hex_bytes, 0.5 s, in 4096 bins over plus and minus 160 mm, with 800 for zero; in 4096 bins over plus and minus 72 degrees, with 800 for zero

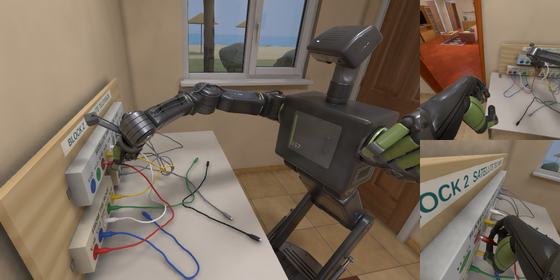R -281 373 543, -43 90 -8, -20 -1 98, 0, tips 17 35 105, 19 56 107, 6 45 63, -10 43 55, -22 42 50. L 258 164 295, -33 82 47, 82 0 57, 10, tips 17 -29 107, 18 -65 108, 6 -44 74, -10 -40 66, -21 -39 60. Base. Camera 574, 1 45 89, 100 -3 0

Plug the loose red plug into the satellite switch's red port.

7E97FF7EB800800800FFF7ED77D8597E68638498008007F28008008008008008008038067FF800800800E65800800800800800800800800800800800800800800800800800800
